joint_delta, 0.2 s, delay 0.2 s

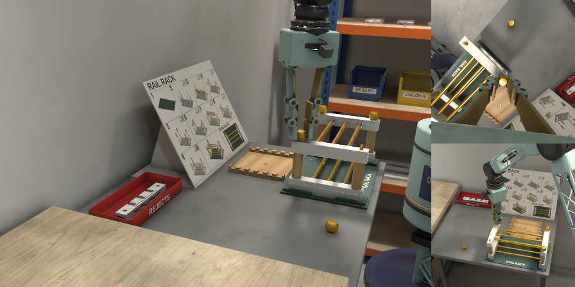R joints 14 27 106 0 46 108, 719 -176 970, 0 0 -100, 85 -53 0, 26. Torso joints 14. Base. Camera 1700 452 1316, -69 -65 -32, -69 72 3

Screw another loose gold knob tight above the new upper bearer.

R500500500499500863510 B500500500
